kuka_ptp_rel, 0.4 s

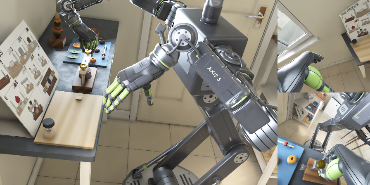R joints 106 51 -118 80 -49 100 52, 417 -323 121, -1 -3 -100, -88 47 -1, 13, tips 13 27 124, 15 66 125, 7 45 62, -10 42 56, -22 42 51. L joints 100 79 -61 117 87 -94 36, 407 359 325, 0 -1 -100, -100 0 0, 96, tips 15 12 123, 21 -106 124, 4 -106 125, -13 -107 122, -28 -104 102. Torso joints 434. Base. Camera 613 986 806, -28 -78 -56, -96 26 13

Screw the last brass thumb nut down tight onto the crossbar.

R: PTP_REL {A1 3.46, A2 15.33, A3 -0.12, A4 11.54, A5 1.97, A6 -23.72, A7 38.84}
R: GRIP(0.0)
L: PTP_REL {A1 -0.01, A2 0.14, A3 0.03, A4 0.03, A5 0.07, A6 0.05, A7 -0.08}
